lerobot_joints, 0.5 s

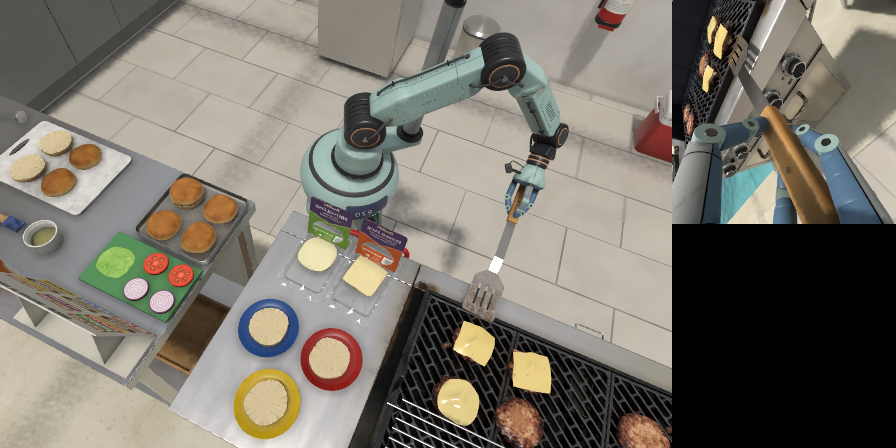R joints -69 46 94 130 -74 143, 317 376 71, 53 -54 -65, -49 43 -76, 13, tips 0 -28 145, 4 6 146, -5 6 146. Torso joints 317. Base. Camera 791 -442 1121, -49 23 -84, 35 93 5
{"j1.pos": -69.3, "j2.pos": 46.0, "j3.pos": 93.7, "j4.pos": 130.5, "j5.pos": -74.3, "j6.pos": 142.8, "grip.pos": 9, "thumb_x.pos": 0.0, "thumb_y.pos": -28.1, "thumb_z.pos": 144.8, "index_x.pos": 4.1, "index_y.pos": 6.4, "index_z.pos": 146.5, "middle_x.pos": -4.9, "middle_y.pos": 6.1, "middle_z.pos": 146.3, "t1.pos": 317.3, "forward.pos": 0.0, "left.pos": 0.0, "turn_left.pos": 0.0}

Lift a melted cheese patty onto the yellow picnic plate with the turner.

{"j1.pos": -68.8, "j2.pos": 47.4, "j3.pos": 93.2, "j4.pos": 130.3, "j5.pos": -73.4, "j6.pos": 142.8, "grip.pos": 31, "thumb_x.pos": 0.0, "thumb_y.pos": -14.8, "thumb_z.pos": 140.6, "index_x.pos": -35.1, "index_y.pos": -12.4, "index_z.pos": 104.5, "middle_x.pos": 36.0, "middle_y.pos": -16.0, "middle_z.pos": 98.3, "t1.pos": 317.3, "forward.pos": -0.1, "left.pos": 0.1, "turn_left.pos": 0.0}
